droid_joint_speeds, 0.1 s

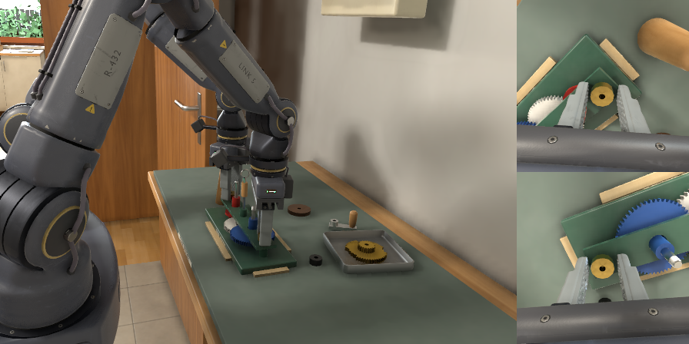R joints -43 39 -32 104 0 47 34, 436 -95 954, -1 0 -100, 32 95 0, 31. L joints -19 34 -6 103 -21 50 -24, 453 123 955, 0 0 -100, 80 60 0, 31. Torso joints 544. Base. Camera 106 -772 1330, 40 86 -32, 91 -40 5

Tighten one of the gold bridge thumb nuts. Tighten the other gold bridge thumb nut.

[0.48, -0.11, 0.63, -0.05, -0.51, 0.09, -1.83, 0.71, -0.39, 0.08, -0.53, -0.01, 0.38, -0.09, 1.92, 0.71, 0.000, 0.000, 0.000, 0.00]
